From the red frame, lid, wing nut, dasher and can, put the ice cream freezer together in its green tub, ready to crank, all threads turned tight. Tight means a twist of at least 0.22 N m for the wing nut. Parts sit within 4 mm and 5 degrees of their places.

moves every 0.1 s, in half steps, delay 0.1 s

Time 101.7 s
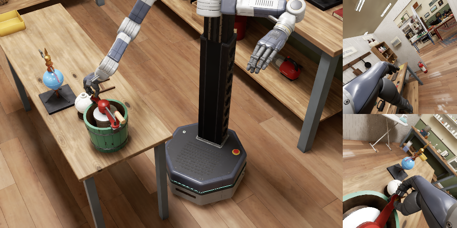C545 R404844633500600500423500564018t516531624i523563625m507563626r490540566l478539559e446795692 L572740550470588464555547569096t515512623i521394624m504394625r487393622l472396602e533709604

R503498503
Rt501501500
Rm499499499
hold
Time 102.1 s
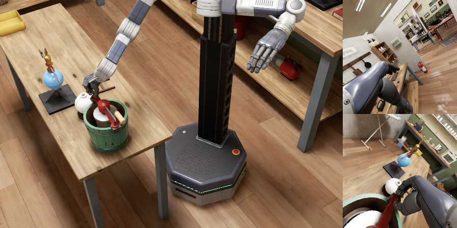C545 R404844633500600500427499568018t517531624i523563625m507564626r490540566l478539559e446795690 L572739550470588463555547569096t515512623i521394624m504394625r487393622l472396602e534708604

R501498503t500501500
R500498504
Rt500501500m500498499
Rt499501500
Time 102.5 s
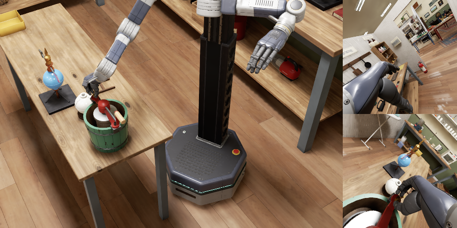C545 R404844633500600501427499568018t516530624i523563625m506564625r490540566l478539559e446795690 L572740550470588464555547569096t515512623i521394624m504394625r487393622l472396602e534708604

hold
R501496503
R501480503500488500500m500498500
R502464501500468500500
R504470501500436500500e500512556
R506488502500408500500t500499500m500501500e511520583
